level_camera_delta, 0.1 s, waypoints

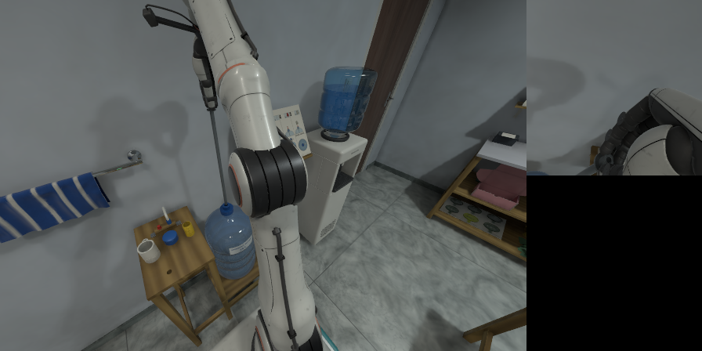R -176 156 626, 1 100 0, -26 0 96, 5, tips 22 52 176, 34 82 178, 9 75 178, -15 61 79, -31 59 72. Base. Camera 698, 0 60 80, 100 0 0

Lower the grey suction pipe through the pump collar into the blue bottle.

R500499499500501499495t502510497i498491498m500500500r500500499l501499501 B500500500
